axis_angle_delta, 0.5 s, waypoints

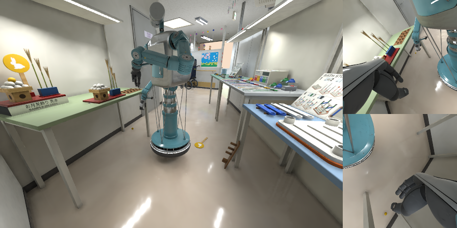R 153 -334 556, -39 -57 -72, 80 16 -57, 24, tips 15 27 124, 21 66 125, 4 66 126. L 394 162 909, 0 0 -100, -5 100 0, 10, tips 15 -29 124, 16 -65 126, 6 -43 74. Base. Camera 724 1034 1036, -54 -76 -37, -81 59 -1

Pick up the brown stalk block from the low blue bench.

right position: 0.0 0.0 0.0; rotation: 0.92 -0.40 0.00 0.1; gripper: 2.4; thumb: 0.0 0.0 0.0
left position: 0.0 0.0 0.0; rotation: 0.85 0.45 -0.27 0.1; gripper: 1.0; thumb: 0.0 0.0 0.0; index: 0.0 0.0 0.0; middle: 0.0 0.0 0.0
base: 1.8 3.4 17.9
